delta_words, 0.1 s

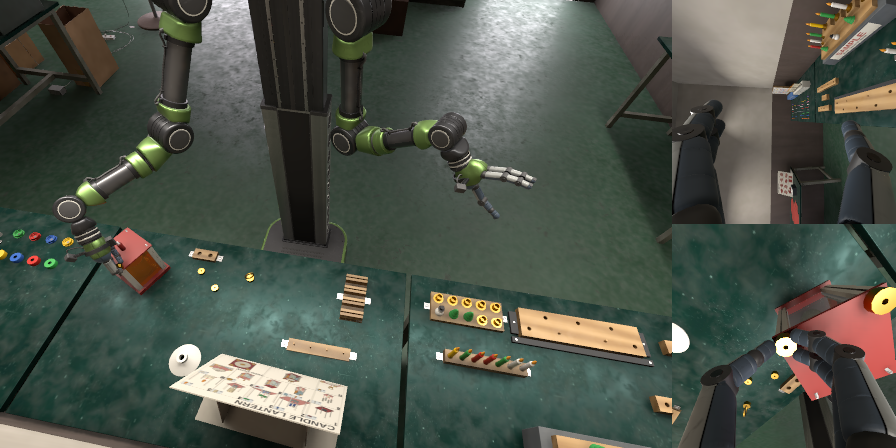R -671 991 530, 0 100 2, -56 -1 83, 16, tips 0 -17 145, 12 15 147, -12 16 146. L 461 665 561, 77 14 -62, -11 99 9, 126, tips 0 75 145, 12 -74 147, -12 -74 147. Base. Camera 1176, 2 81 58, 100 -3 0

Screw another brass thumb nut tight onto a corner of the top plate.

R right 0 tipnear 1 cw 29 close 15t500509497i500494497m500495498 L right 0 tipaway 0 B500500500
